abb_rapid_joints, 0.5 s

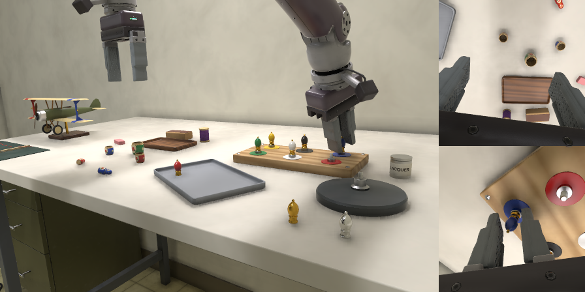R joints -5 79 9 27 0 43 -66, 721 -133 46, 38 3 -93, -88 32 -35, 24. L joints 6 22 25 85 0 48 -6, 485 234 188, 0 0 -100, 0 100 0, 94. Torso joints 693. Camera 103 -427 188, 68 70 -21, 71 -71 -4
T_ROB_R: MoveAbsJ [-4.9,79.3,8.6,26.9,-0.3,42.7,-66.4], vmax, fine, tool0;
T_ROB_R: g_MoveTo 24.2;
T_ROB_L: MoveAbsJ [6.1,22.1,24.6,84.8,0.0,48.4,-6.1], vmax, fine, tool0;
T_ROB_L: g_MoveTo 94.0;
Set_torso [693.0];

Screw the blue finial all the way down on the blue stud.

T_ROB_R: MoveAbsJ [-4.8,78.0,11.0,25.0,-0.1,43.4,-135.3], vmax, fine, tool0;
T_ROB_L: MoveAbsJ [6.1,21.9,24.3,84.8,0.0,49.0,-6.1], vmax, fine, tool0;
Set_torso [689.2];
